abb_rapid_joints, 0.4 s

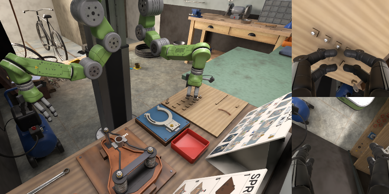R joints 92 -31 66 82 112 158 -10, 69 -524 845, 0 0 -100, 87 50 0, 126, tips 18 -74 147, 18 74 147, -18 74 147, -18 -74 147. L joints -9 -19 78 48 129 137 -104, 486 127 847, 0 -1 -100, 48 -88 1, 12, tips 19 14 131, 18 -14 131, -18 -14 130, -18 14 130. Torso joints 670. Base. Camera 838 -564 1365, -59 57 -58, 69 72 1
T_ROB_R: MoveAbsJ [92.0,-31.3,65.9,81.6,111.5,157.6,-10.4], vmax, fine, tool0;
T_ROB_R: g_MoveTo 126.1;
T_ROB_R: Set_thumb [18.4,-73.8,146.7];
T_ROB_R: Set_index [18.4,73.7,146.7];
T_ROB_R: Set_middle [-18.4,73.7,146.7];
T_ROB_R: Set_ring [-18.4,-73.7,146.7];
T_ROB_L: MoveAbsJ [-9.5,-18.9,78.4,47.8,129.0,136.7,-103.5], vmax, fine, tool0;
T_ROB_L: g_MoveTo 11.7;
T_ROB_L: Set_thumb [18.6,13.7,130.7];
T_ROB_L: Set_index [18.4,-14.0,130.8];
T_ROB_L: Set_middle [-18.4,-13.8,130.5];
T_ROB_L: Set_ring [-18.4,13.9,130.5];
Set_torso [669.9];
Set_base [0.0,0.0,0.0];

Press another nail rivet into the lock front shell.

T_ROB_L: MoveAbsJ [-8.9,-19.4,76.9,49.0,129.7,135.0,-102.0], vmax, fine, tool0;
T_ROB_L: g_MoveTo 12.0;
T_ROB_L: Set_thumb [18.6,13.6,130.7];
T_ROB_L: Set_index [18.4,-14.8,130.4];
T_ROB_L: Set_middle [-18.4,-13.7,129.9];
T_ROB_L: Set_ring [-18.4,14.0,130.4];
Set_base [0.0,0.2,0.0];
